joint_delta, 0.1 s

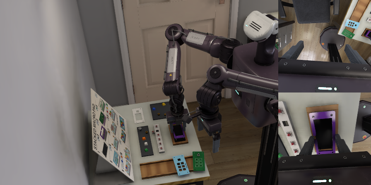R joints 93 60 -125 121 -61 -15 70, 343 -248 46, 0 0 -100, -98 22 0, 55. L joints 161 35 -130 112 -81 53 150, 403 193 442, 0 0 -100, 0 -100 0, 110. Torso joints 771. Base. Camera 877 1077 1532, -20 -74 -65, -94 33 -9

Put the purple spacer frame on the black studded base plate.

R497499499500502498500492 B500500500
